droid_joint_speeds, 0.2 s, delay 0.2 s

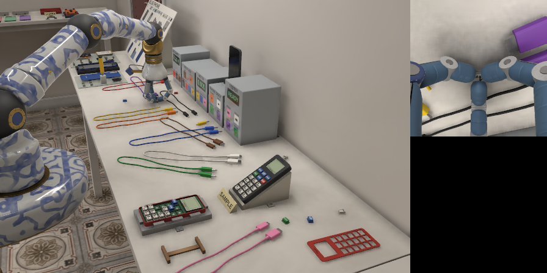R joints -46 63 -9 45 8 72 2, 525 433 3, 1 -1 -100, 79 61 0, 9, tips 0 -12 132, 11 6 132, -11 7 132. Torso joints 458. Base. Camera 188 -949 567, 32 83 -45, 93 -36 0

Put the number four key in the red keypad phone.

[0.00, -0.10, 0.00, 0.13, -0.01, -0.03, -0.02, 1.00, 0.000, 0.007, -0.007, -0.006, -0.004, -0.005, 0.005, 0.000, -0.004, 0.000, 0.000, 0.000, 0.00]
